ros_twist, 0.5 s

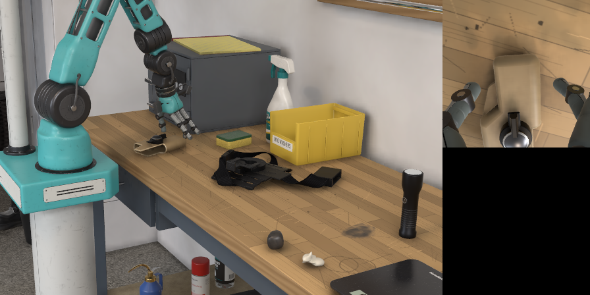R 375 67 53, 22 9 -97, 34 -94 -1, 74, tips 0 -45 122, 19 82 112, 0 44 123, -19 86 109. Camera -537 -1848 667, 47 83 -30, 87 -49 1

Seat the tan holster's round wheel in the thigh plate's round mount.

twist: {linear: {x: 0.007, y: 0.003, z: -0.074}, angular: {x: 0.00, y: 0.00, z: 0.00}}
gripper: {position: 0.074}
thumb: {thumb_x: 0.000, thumb_y: 0.000, thumb_z: 0.000}
index: {index_x: 0.000, index_y: 0.000, index_z: 0.000}
middle: {middle_x: 0.000, middle_y: 0.000, middle_z: 0.000}
ring: {ring_x: 0.000, ring_y: 0.000, ring_z: 0.000}
